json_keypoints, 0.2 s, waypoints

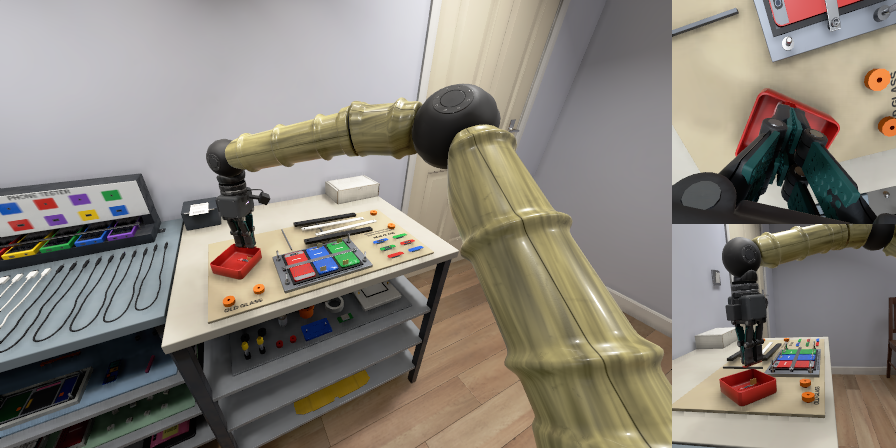R 731 222 90, -1 -1 -100, -98 21 1, 0. Camera 141 -4 475, 87 -4 -50, -5 -100 0
{"arm": {"points": [732.6, 222.5, 210.4, 740.9, 219.7, 90.4, 721.3, 223.9, 90.6]}}

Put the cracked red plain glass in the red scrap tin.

{"arm": {"points": [743.0, 252.5, 200.5, 751.9, 248.7, 80.4, 732.9, 254.9, 80.5]}}
